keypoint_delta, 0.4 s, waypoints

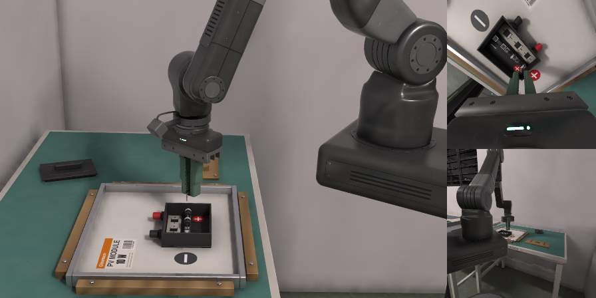R -47 493 1036, 0 100 0, -80 0 60, 11. Camera 1299, 1 37 93, 100 -3 0

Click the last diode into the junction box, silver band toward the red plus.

R498508425494500517504500481
